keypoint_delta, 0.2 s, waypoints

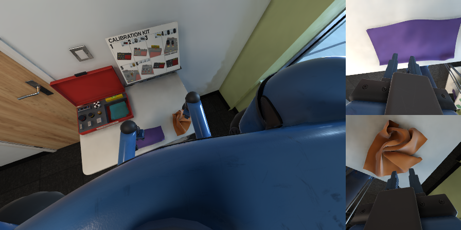R 105 771 341, 0 100 0, 48 0 88, 28. L -218 787 181, 0 100 -1, 100 0 2, 28. Base. Head -22 66. Camera 864, 0 91 41, 100 0 0

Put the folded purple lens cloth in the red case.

R510501507505500498493500503 L505503504499501504500501497 B500500500
